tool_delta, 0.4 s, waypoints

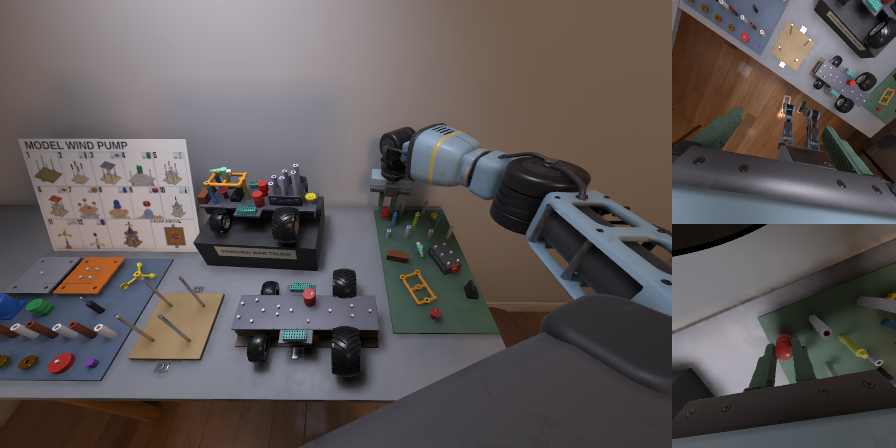R 154 483 553, 0 100 0, 99 0 -15, 22. L -298 72 81, 0 100 0, 94 0 34, 110. Base. Head -20 45. Camera 536, 0 71 71, 100 0 0

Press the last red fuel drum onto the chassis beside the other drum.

R460485457500500484478 L500500500 B500500500
